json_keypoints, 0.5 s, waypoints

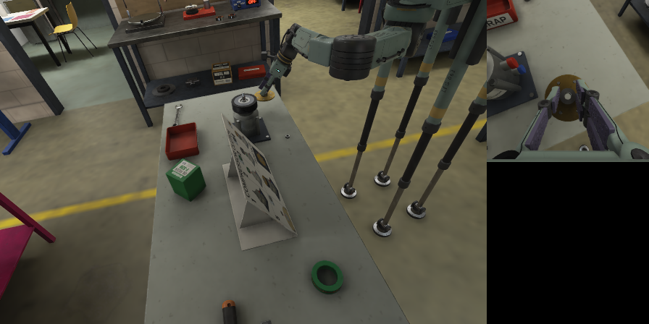R 602 -272 96, 46 -30 -84, -55 -84 0, 28. Base. Camera 984 651 638, -18 -70 -69, -93 35 -11
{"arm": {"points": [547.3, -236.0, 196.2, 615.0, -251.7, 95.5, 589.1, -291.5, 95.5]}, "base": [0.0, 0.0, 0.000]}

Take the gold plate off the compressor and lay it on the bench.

{"arm": {"points": [546.8, -234.9, 136.0, 605.0, -265.2, 35.0, 593.1, -281.3, 35.0]}}
